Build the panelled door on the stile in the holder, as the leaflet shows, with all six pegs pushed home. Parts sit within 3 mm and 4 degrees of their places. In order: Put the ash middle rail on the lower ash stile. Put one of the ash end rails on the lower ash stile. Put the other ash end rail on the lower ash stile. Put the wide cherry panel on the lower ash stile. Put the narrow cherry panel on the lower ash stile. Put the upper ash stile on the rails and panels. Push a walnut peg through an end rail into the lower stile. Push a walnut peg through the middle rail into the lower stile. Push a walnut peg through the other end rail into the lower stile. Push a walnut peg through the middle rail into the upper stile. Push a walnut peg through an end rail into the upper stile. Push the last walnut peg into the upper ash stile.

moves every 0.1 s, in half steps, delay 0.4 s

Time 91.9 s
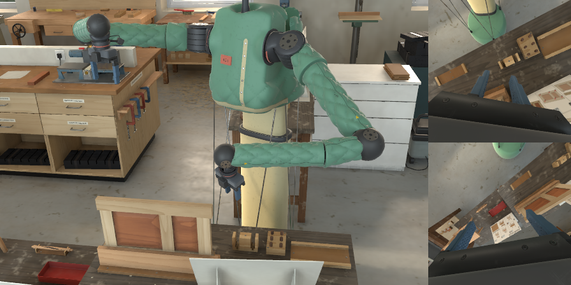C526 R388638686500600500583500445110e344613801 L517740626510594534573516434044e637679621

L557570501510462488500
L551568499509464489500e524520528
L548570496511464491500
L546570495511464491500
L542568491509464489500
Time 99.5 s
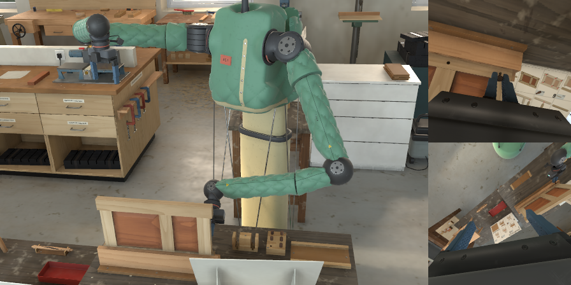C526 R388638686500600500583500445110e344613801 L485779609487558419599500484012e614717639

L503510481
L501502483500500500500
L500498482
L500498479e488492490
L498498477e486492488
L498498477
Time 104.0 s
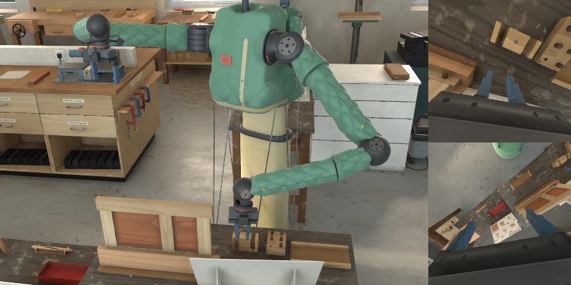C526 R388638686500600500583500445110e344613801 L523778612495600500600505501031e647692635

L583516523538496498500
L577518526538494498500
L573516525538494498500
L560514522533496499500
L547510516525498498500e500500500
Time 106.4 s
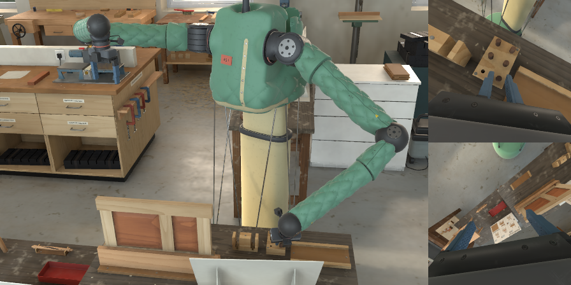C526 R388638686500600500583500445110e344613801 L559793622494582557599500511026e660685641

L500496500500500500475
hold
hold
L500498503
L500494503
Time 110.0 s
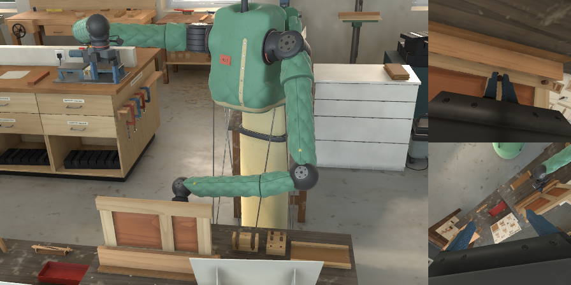C526 R388638686500600500583500445110e344612800 L451779615487558419599500484012e579721637

hold
L503498500
L504498498
hold
hold
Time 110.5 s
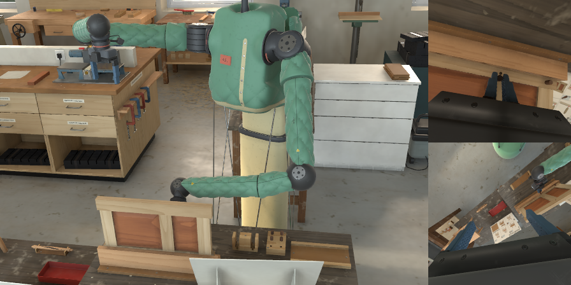C526 R388638686500600500583500445110e344612801 L450779615487558419599500484012e579721637

hold
L508512494
L509526487499500502500
L508524481
L503510481
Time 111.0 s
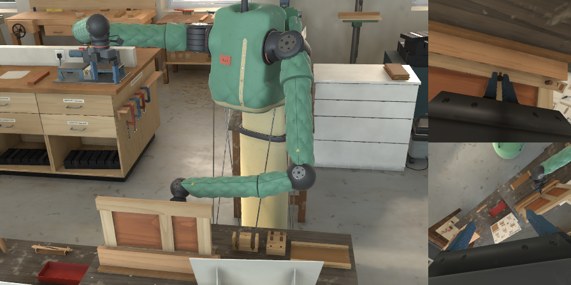C526 R388638686500600500583500445110e344612800 L450779615487558419599500484012e579721637

L503502481
L499498483
L498496480
L499496476e484492491
L500498479e485490490
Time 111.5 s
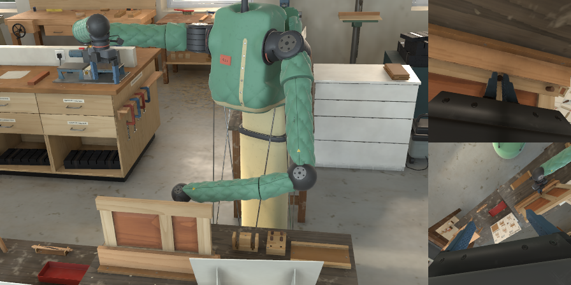C526 R388638686500600500583500445110e344612800 L451784610487557419599500484012e580721637

L500498479
L500498487
hold
hold
hold
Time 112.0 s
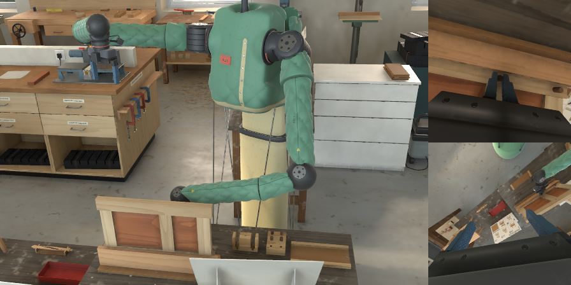C526 R388638686500600500583500445110e344612800 L450784605487557419599500484012e579719635

L503498500500500500500
hold
hold
hold
L502496501
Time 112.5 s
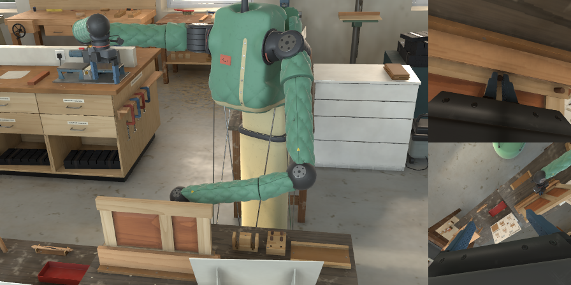C526 R388638687500600500583500445110e344612800 L450784605487558419599500484012e579719635

hold
hold
hold
L504498501500500500519
hold
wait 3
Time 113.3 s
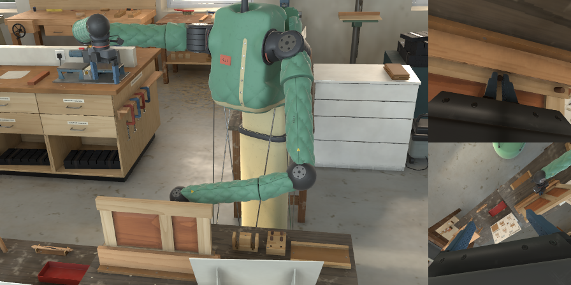C526 R388638686500600500583500445110e344612800 L450784605487558419599500484012e579719635

L504492514
L510488535
L533486544508498499500
L563490537521496500500e551496496
L583492526533496499500e573486488
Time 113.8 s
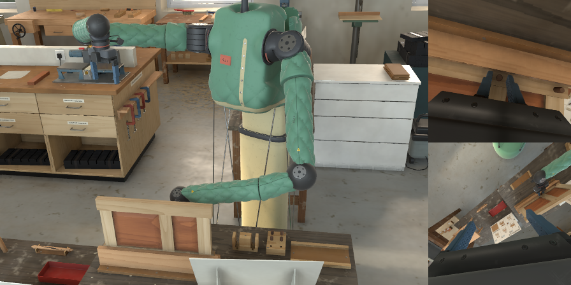C526 R388638686500600500583500445110e344612801 L451784606487558419599500484031e579720636

L592496518537496500500e580482489
L594496517540494500500e583478492
L594494517540494500500e580476492
L589492518538494498500e576474494
L591492520538494498500e578470495
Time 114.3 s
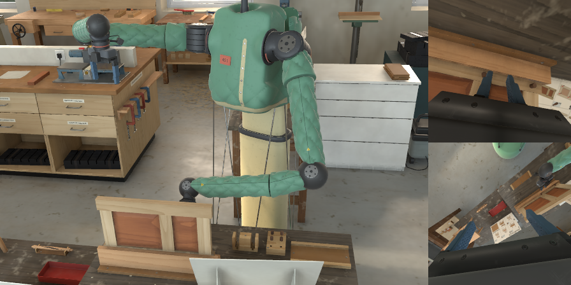C526 R388638687500600500583500445110e344612800 L466782615489573432599502487031e595718635

L592488518539494497500
L593488521539496497500
L594486519540496500500
L595484521540494500500
L597480522538494498500e575448495
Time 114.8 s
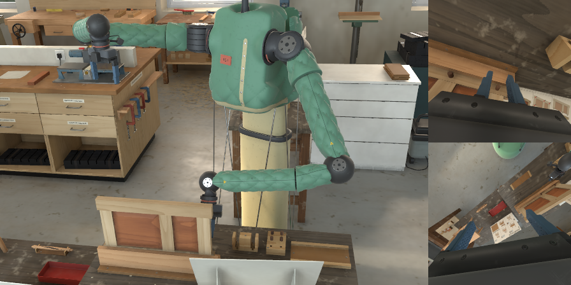C526 R388638687500600500583500444110e344612801 L489780620493591460600505493031e618710634

L596474523538496498500
L600470525541496498500
L596468526541494498500
L593476524539494497500
L588490520541494498500
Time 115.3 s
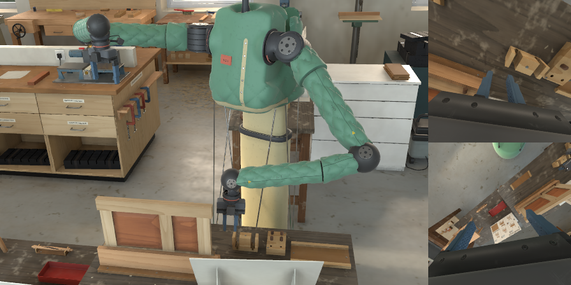C526 R388638686500600500583500445110e344613801 L513776626494600492600506499031e640697635

L581508516540494500500
L573524512538494498500
L568540510538496498500
L559550508538496498500
L550552506533496499500
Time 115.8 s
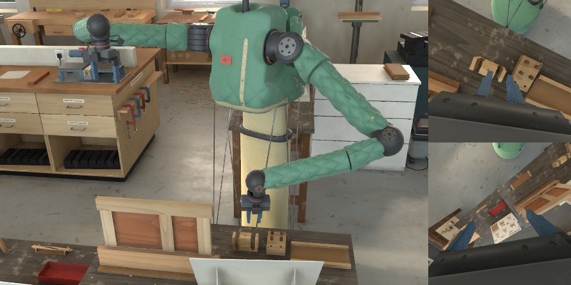C526 R388638686500600500583500445110e344613801 L536772632495596527600504506031e658683638

L536544504525496498500
L521528503516498500500
L509510502
L503500503500500500500
L500498503
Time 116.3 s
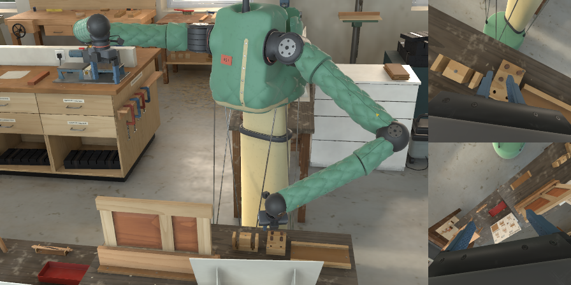C526 R388638686500600500583500445110e344613801 L550785634494584554599501511031e661684641

hold
hold
hold
L497496503
hold
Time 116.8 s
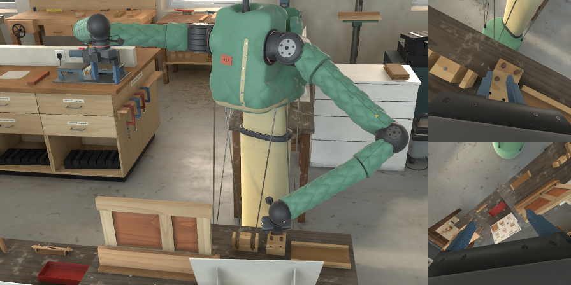C526 R388638686500600500583500445110e344613801 L551786634493582557599500511031e661685642

hold
L502500501500500500495
L502514501
L499530502
L499536502501500498500
L502532501
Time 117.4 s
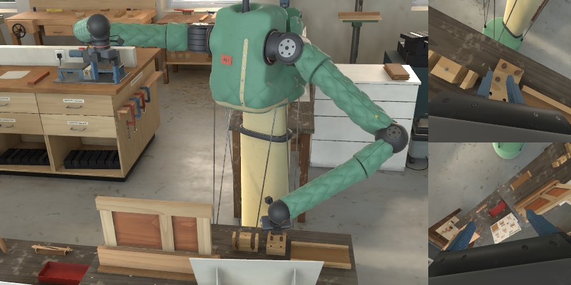C526 R388638686500600500583500445110e344613801 L551786634493582557599500511031e661685642

L502518501
L500506503
hold
hold
hold
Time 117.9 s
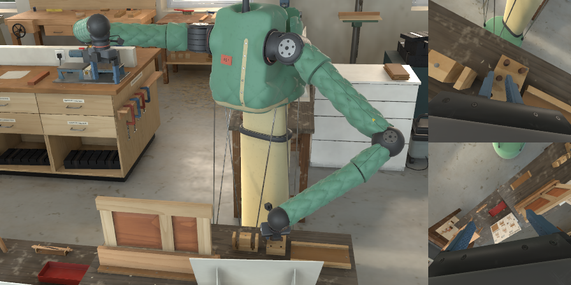C526 R388638686500600500583500445110e344613801 L550794634494582557599500511026e658690642

L502498501500500500475
hold
hold
hold
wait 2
L500492503
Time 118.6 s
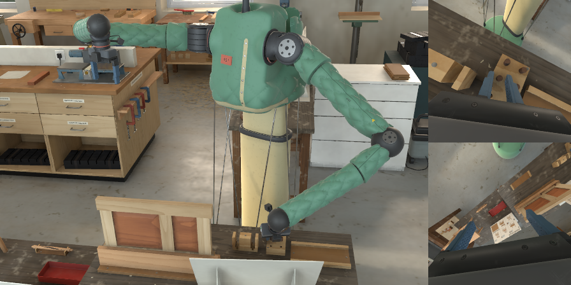C526 R388638686500600500583500445110e344613801 L550794634494582557599500511014e658690642

L500472503e498488490
L499448502497500500500
L489430504494502500500
L475422505489502501500
L451422508477504502500
L430426509467504501500
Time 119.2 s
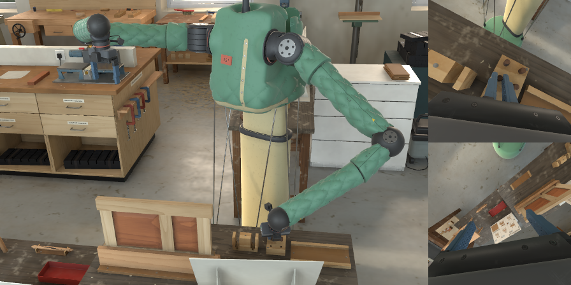C526 R388638686500600500583500445110e344612801 L550791634494582557599500511012e660686641

L410434507462504502500
L401446505462504502500
L394460502462506502500
L389474500465504501500
L386490498467504501500
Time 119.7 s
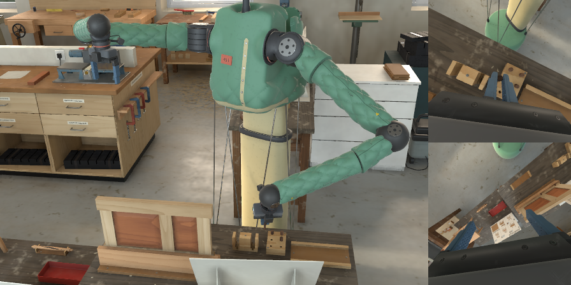C526 R389638686500600500583500444110e344612801 L539772635495591540600502508012e658683638

L386502495470504501500e388562478
L389516492473504501500e384558482
L390524490475502502500e384556488
L394530492477502502500
L394534489477504502500
